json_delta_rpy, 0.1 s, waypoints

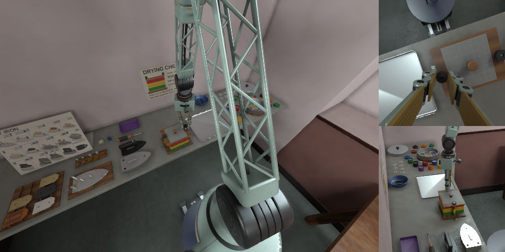R 603 -86 158, 0 0 -100, 45 89 0, 29. Base. Head -28 49. Camera 49 174 838, 58 -31 -75, -47 -88 0

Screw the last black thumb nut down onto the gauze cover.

{"arm": {"position": {"x": 0.1, "y": 0.0, "z": -3.5}, "grip": 0.11}, "base": {"forward": -0.3, "left": 0.0, "turn_left": 0.0}, "head": {"pan": 0.1, "tilt": -0.1}}
